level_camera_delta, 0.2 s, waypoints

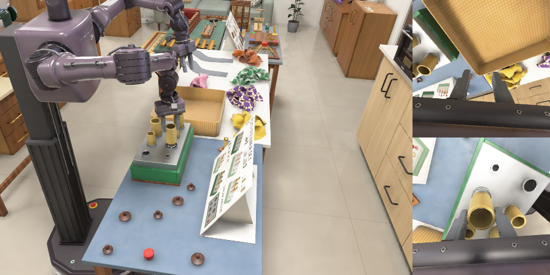R -122 733 1093, 0 100 0, -93 0 -37, 44. L -67 631 1450, 20 96 -17, 65 0 76, 36. Base. Camera 937, 2 58 81, 100 -3 0

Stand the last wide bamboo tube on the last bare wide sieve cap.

R500513499500500500491 L500500500
